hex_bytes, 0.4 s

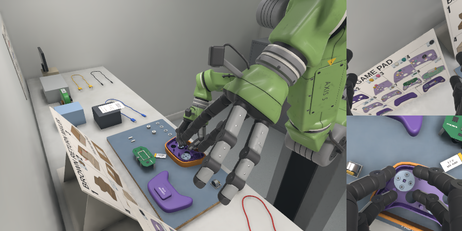R 57 533 679, -29 86 -42, -83 -1 55, 21, tips 18 -18 146, 18 19 146, -18 19 146, -18 -18 146. L 45 221 252, -60 76 -26, -5 29 96, 126, tips 18 74 147, 18 -74 147, -18 -74 147, -18 74 147. Base. Camera 622, 0 51 86, 100 0 0

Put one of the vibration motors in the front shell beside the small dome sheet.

8FA58D893B1A79427FD428007EB80080081380F80080F80C8007E180F800800800800800800000800800800800800800800800800800800800800800800
